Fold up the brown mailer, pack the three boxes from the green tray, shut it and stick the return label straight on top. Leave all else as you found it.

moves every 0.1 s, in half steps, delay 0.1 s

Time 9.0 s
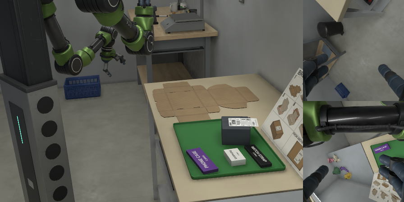C522 R488545618502569428519571568085t500449646i512550647m488550647e479599641 L441662776527583549431552449085t500552646i512450647m488450647e396626684

R519570555406420498500t500513486i500487486m500487486 L502498496t500488488i500513487m500513487
R525566571408418495500t500512487i500489487m500489487 Lt500488486i500512487m500512487
R528564588409416491500t500506498i500496499m500496499 Lt500494496i500501500m500501500
R527566603414414491500t500501497i500499497m500499497 Lt500490497i500506498m500506498
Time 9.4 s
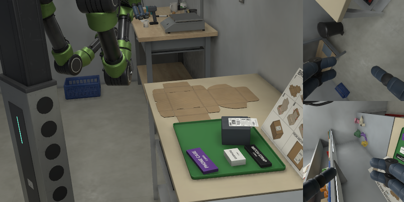C522 R491557628543519412496598518050t500466633i512533634m488533634e458621616 L441661776527583549431552449052t500536635i512467635m488467635e396626684

R526570616417412493500t500503498i500498498m500498498 Lt500498498i500501498m500501498
R523576623426416494500t500513493i500490495m500490495 Lt500493496i500507496m500507496
R518582627433420498500t500499500i500501500m500501500 Lt500487493i500510496m500510496
R513588625440426501500t500497499i500501499m500501499 Lt500500498i500497500m500497500
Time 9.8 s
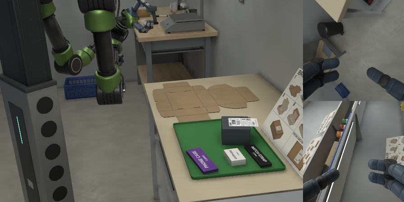C522 R497568649582477448505594466040t500472630i512529631m488529631e453629591 L441661776527583549431552449042t500529631i512470633m488470633e396626685

R507592622445430505500 Lt500506500i500497499m500497499
R503596618447434509500
R498600614450436512500
R494606608453438516500
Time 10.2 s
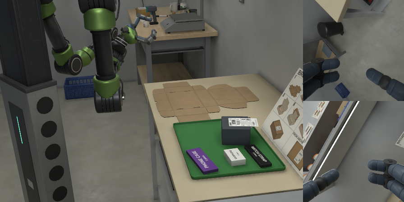C522 R499585673595469499525577441043t500469629i512530631m488530631e453631578 L441662776527583549431552449041t500529629i512471631m488471632e396626685

R491610601453440520500 L500498496500504500500i500500499m500500499
R490614594454442523500 L502494481501524503500
R488618589456444528500 L509488462504550506500
R484624583454444532500 L524486429506582511500
